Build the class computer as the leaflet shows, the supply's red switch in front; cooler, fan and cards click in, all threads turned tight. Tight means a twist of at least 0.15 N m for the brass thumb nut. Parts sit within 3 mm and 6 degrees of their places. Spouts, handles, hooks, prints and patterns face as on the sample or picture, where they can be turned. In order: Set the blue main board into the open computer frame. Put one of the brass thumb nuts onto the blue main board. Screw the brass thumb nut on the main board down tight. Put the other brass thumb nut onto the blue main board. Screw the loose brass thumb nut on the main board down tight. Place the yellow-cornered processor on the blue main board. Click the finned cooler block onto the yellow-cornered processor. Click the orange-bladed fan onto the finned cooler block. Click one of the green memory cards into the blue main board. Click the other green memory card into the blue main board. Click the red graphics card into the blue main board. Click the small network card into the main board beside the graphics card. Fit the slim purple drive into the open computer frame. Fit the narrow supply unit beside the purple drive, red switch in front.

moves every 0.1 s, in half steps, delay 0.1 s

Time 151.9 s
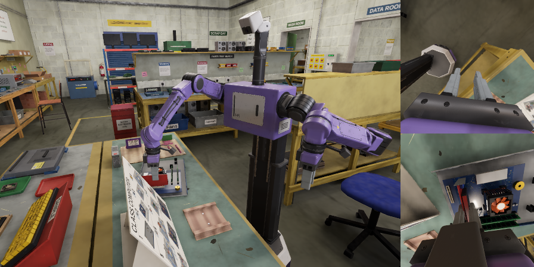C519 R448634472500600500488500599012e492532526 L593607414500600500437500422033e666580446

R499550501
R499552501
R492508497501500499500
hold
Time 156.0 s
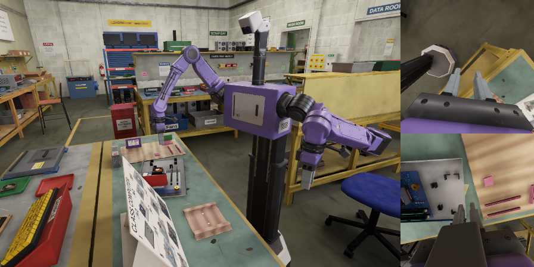C519 R443622552501600499475501597015e488499570 L593607414500600500437500422033e666580446

R490502662503492500500
R490502662503492500500
R489502664503494500500
R489502664503494500500e504506564
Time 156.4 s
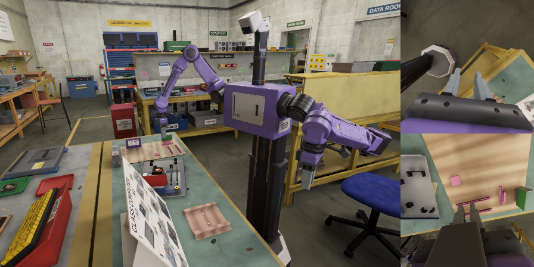C519 R442622580500600499470501595015e488498588 L593607414500600500437500422033e666580446

R489502664503494500500e498508540
R489500658503494500500e492512524
R488500642503494500500e489516518
R491504618503494500500e482518510
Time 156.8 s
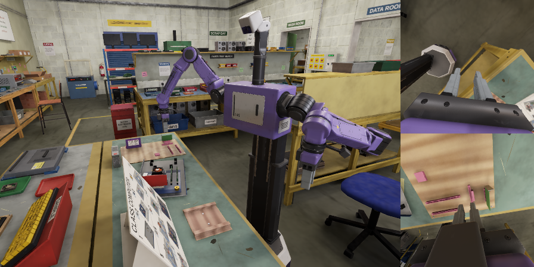C519 R440623609501600499466501594015e489500599 L593607414500600500437500422033e666580446

R493516582e474522502
R495530548e470524500
R496538522e472524501
R500534508e479522503
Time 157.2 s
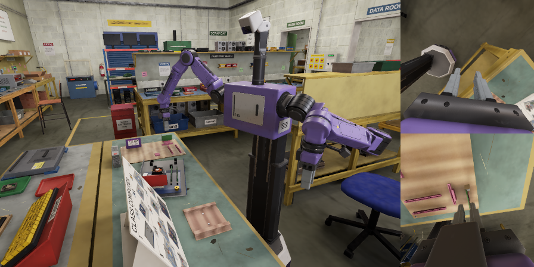C519 R439626622501600500464501593015e485504601 L593607414500600500438500422033e666580446

R500522503
hold
hold
hold
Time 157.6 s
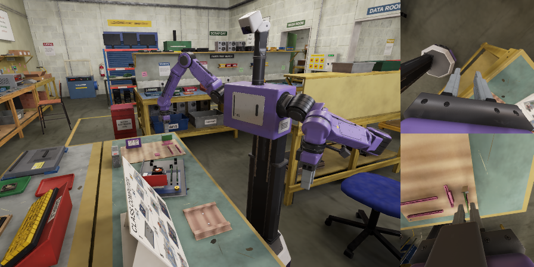C519 R439630623501600500464500593015e482507601 L593607414500600500438500422033e666580446

hold
R500508497
R502520496
R503536497
R501548499
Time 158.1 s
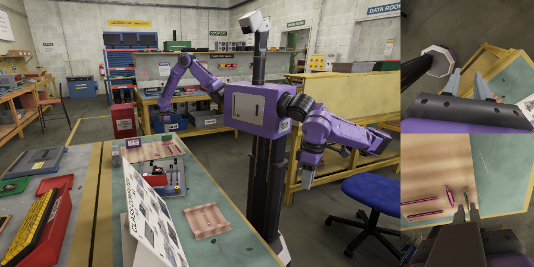C519 R439632622501600500464500593015e481507601 L593607414500600500437500422033e666580446

R503546500
R501536499
R500518500
R500506500500500500485
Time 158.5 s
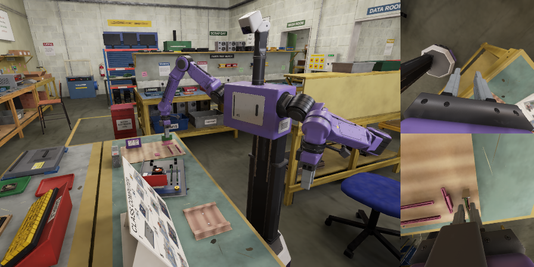C519 R439639622501600500464500593015e478512603 L593607414500600500437500422033e666580446

R500500500
hold
hold
R500498500
R500486500
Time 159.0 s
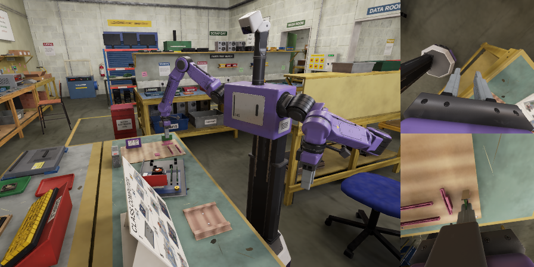C519 R439640622501600500464500593001e477513604 L593607414500600500438500422033e666580446

R499468499
R499434493
R501406483
R502394455500502500500
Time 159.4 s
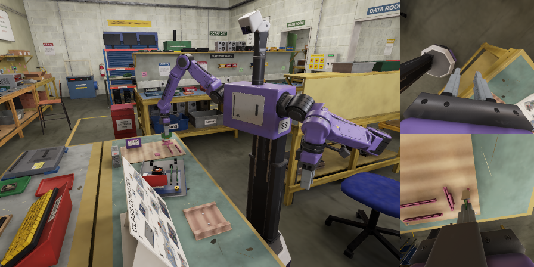C519 R439633622501600500464500593001e480509602 L593607414500600500438500422033e666580446

R501404421500504500500
R502434383500506500500
R500466357500506500500
R501488343500506500500
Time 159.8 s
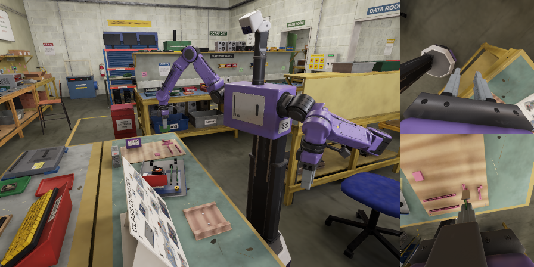C519 R439617606500600500467500594001e489498591 L593607414500600500438500422033e666580446

R503498339499506499500
R504500337499508499500
R504502337499508499500
R504502337497508500500
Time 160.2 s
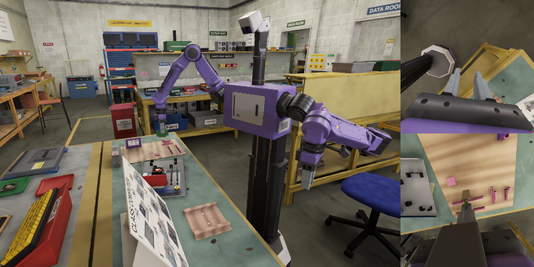C519 R440616578500600501471499596001e492496574 L593607414500600500437500422033e666580446

R503502336497508500500
R503500336497508500500
R501500337
R503500336499506501500e521532413
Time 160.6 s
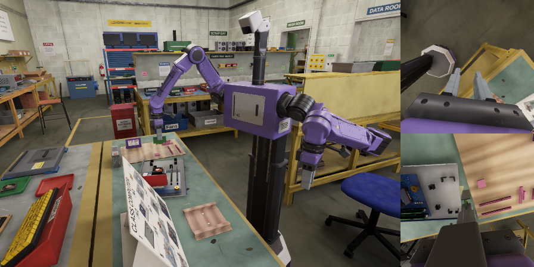C519 R440616549500600501476499597001e495498558 L593607414500600500437500422033e666580446

R503502336499508501500e520538415
R503502336497508500500e518544419
R503502336499508499500e511548431
R503502336499506499500e496548447
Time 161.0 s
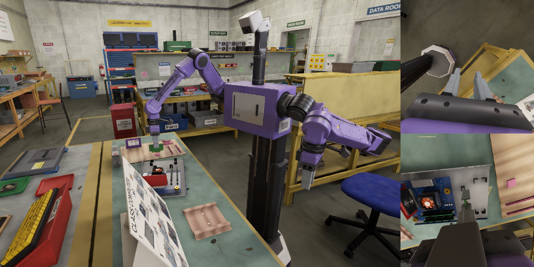C519 R441616520500600501480499598001e499504542 L593607414500600500437500422033e666579446

R503500336497508500500e484550461
R501500337497508500500e475558463
R501500337497508500500e471572462
R500500341499508501500e474586456
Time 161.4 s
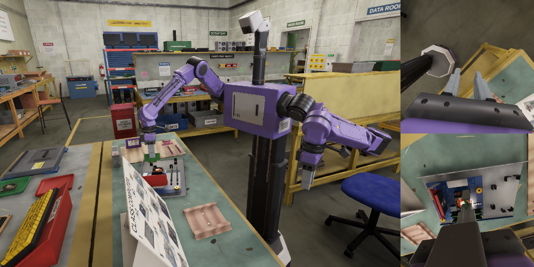C519 R441617490501600501484499599001e498514533 L593607414500600500437500422033e666580446

R501504351499506501500e478602452
R502520377499506501500
R502540409
R500566449
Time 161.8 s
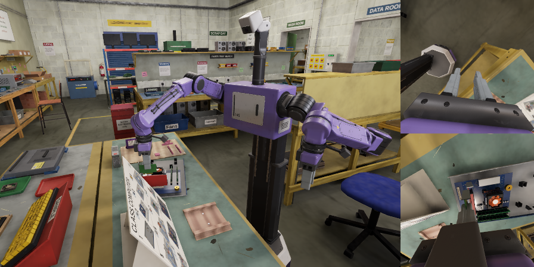C519 R442619465501600501488499599001e493531525 L593607414500600500438500422033e666579446

R498582477
R497576494
R497556500
R497530500
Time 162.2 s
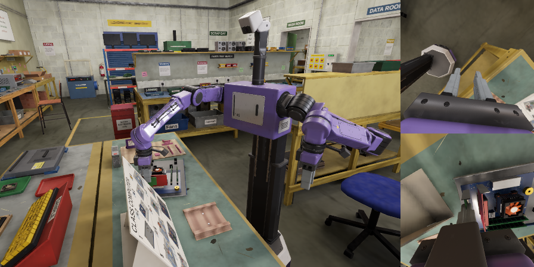C519 R442632461501600501488499599001e491547522 L593607414500600500437500422033e666580446

hold
hold
hold
R500504500499502501500
R501510499
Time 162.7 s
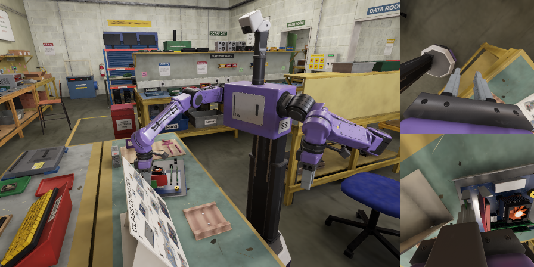C519 R442634461500600501488500599001e491550522 L593607414500600500437500422033e666579446

R501518499
R501524499
R500532500
R497540500
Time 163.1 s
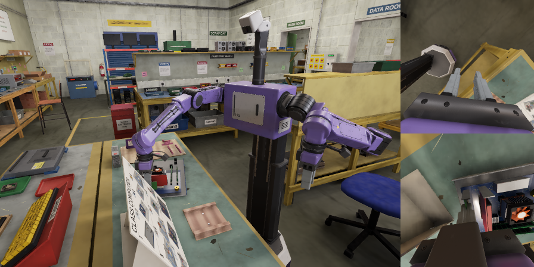C519 R443636460500600500489500599001e491551522 L593607414500600500437500422033e666579446

R499544501
R499552501
R497554500
R497550500
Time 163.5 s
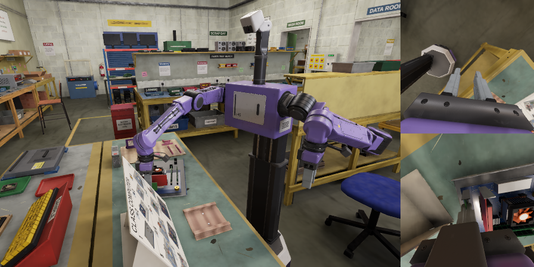C519 R443637460498600499489501599001e490554522 L595607415499600500437499422033e666579446

R492508497501500499500
hold
hold
L496500498
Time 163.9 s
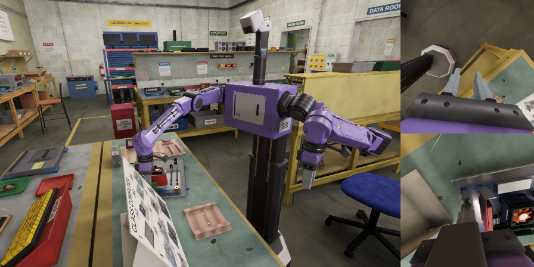C519 R442637460500600500489500599001e490554522 L594607415499600500438500422033e666580446

R499508499
hold
R500506500
R500504500
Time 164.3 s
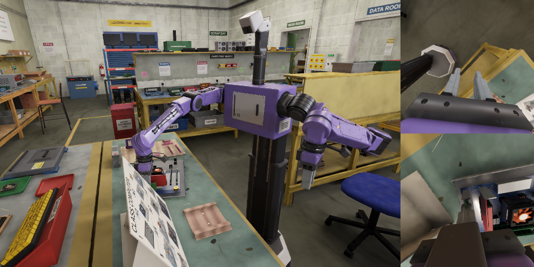C519 R442637460500600500489500599001e490554522 L594607415500600500438500422033e666580446

hold
R503502500
R504500502499498499500
R506500503
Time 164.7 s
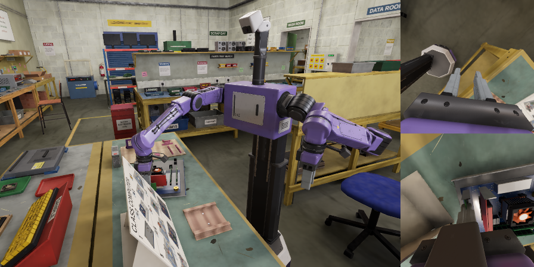C519 R442637460500600500489500599001e490553522 L593607414500600500437500422033e666580446

hold
hold
hold
hold
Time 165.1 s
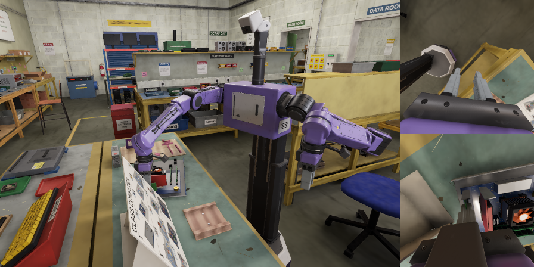C519 R442637460500600500489500599001e490551522 L593608414500600500438500422033e666580446

R503500503499500499514
hold
hold
R500488500
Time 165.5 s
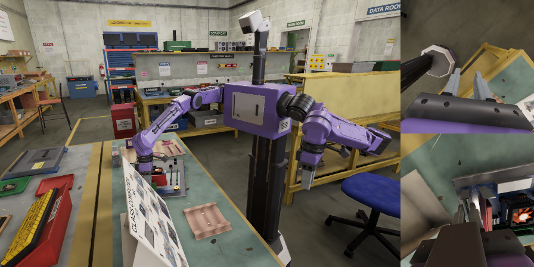C519 R442638460500600499489501599014e491551522 L593607414500600500437500422033e666580446

R499474499
R499446501
R498422507501500499500
R490420528501498499500
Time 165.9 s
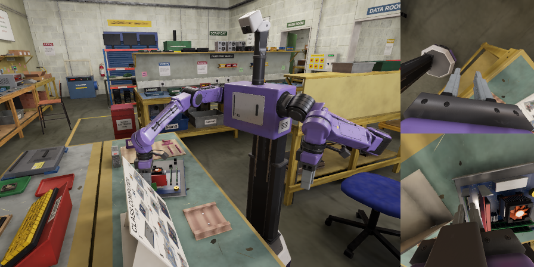C519 R442633460500600499489501599014e491547522 L593607414500600500437500422033e666580446

R479438557501496499506
R463466590
R450486618500494500500
R443498637500494500500
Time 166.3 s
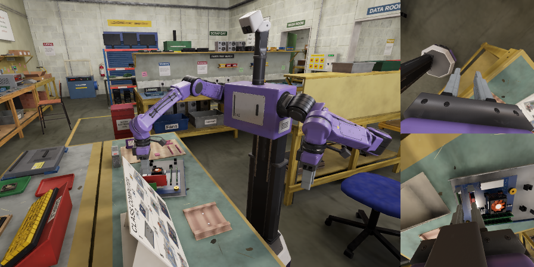C519 R439621469500600499488501599020e491533526 L593608414500600500437500422033e666580446

R442500644500492500500
R443500646501492499500
R443500646
R443500646501494499500
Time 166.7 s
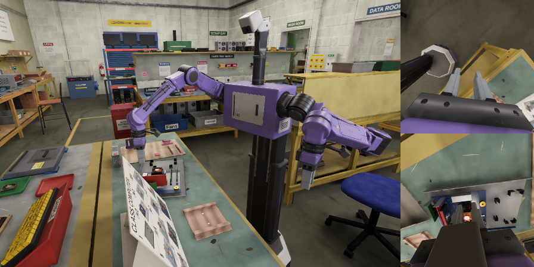C519 R428621494501600499483501599020e485522537 L593607414500600500437500422033e666580446

R440502646501494501500
R440502646501492501500
R440500646501492501500e465490569
R440500646500494500500e467498571
